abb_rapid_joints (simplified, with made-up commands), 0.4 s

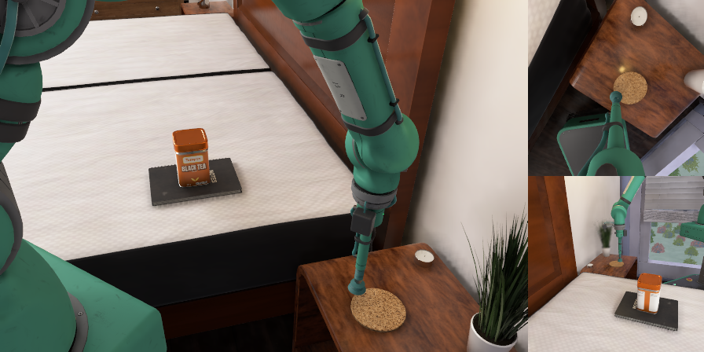R joints 26 31 38 81 -9 36 -36, 536 -235 39, 0 0 -100, 0 -100 0, 40. Torso joints 391. Camera -56 -382 674, 72 42 -55, 51 -86 0
MoveAbsJ [26.3,30.7,37.5,80.6,-9.2,36.4,-35.8], v10, fine, tool0;
g_MoveTo 40.0;
Set_torso [390.8];

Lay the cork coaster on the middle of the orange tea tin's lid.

MoveAbsJ [29.7,36.6,36.2,75.4,-9.4,37.0,-39.3], v150, fine, tool0;
